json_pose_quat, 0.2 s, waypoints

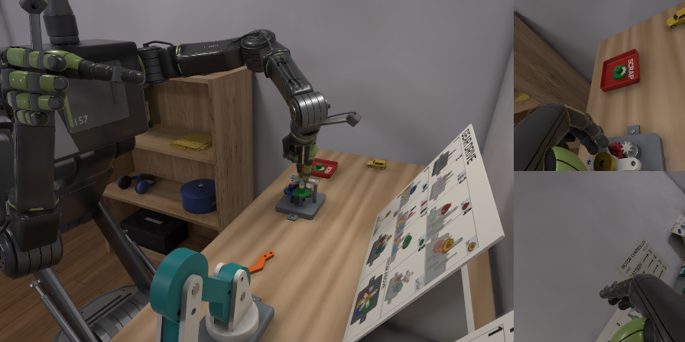R 538 -248 428, 95 32 -2, 32 -92 23, 96, tips 15 -12 123, 21 106 124, 4 106 125, -13 107 122, -28 104 102. L 510 281 98, 0 0 -100, 59 -81 0, 35, tips 15 -22 125, 24 -72 126, 6 -72 125, -10 -40 66, -21 -39 59. Base. Camera 878 -458 491, -52 74 -43, 82 57 -1
{"right": {"position": [0.538, -0.248, 0.428], "rotation": [0.032, -0.687, -0.197, -0.698], "gripper": 0.096, "thumb": [0.015, -0.012, 0.123], "index": [0.021, 0.106, 0.124], "middle": [0.004, 0.106, 0.125], "ring": [-0.013, 0.107, 0.122], "little": [-0.028, 0.104, 0.102]}, "left": {"position": [0.510, 0.281, 0.098], "rotation": [0.001, -0.951, -0.308, -0.001], "gripper": 0.035, "thumb": [0.015, -0.022, 0.125], "index": [0.024, -0.072, 0.126], "middle": [0.006, -0.072, 0.125], "ring": [-0.010, -0.040, 0.066], "little": [-0.021, -0.039, 0.059]}, "base": [0.000, 0.000, 0.000]}

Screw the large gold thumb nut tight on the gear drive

{"left": {"position": [0.510, 0.280, 0.098], "rotation": [0.001, -0.952, -0.305, -0.001], "gripper": 0.030, "thumb": [0.015, -0.027, 0.125], "index": [0.024, -0.066, 0.126], "middle": [0.006, -0.067, 0.125], "little": [-0.022, -0.039, 0.060]}}
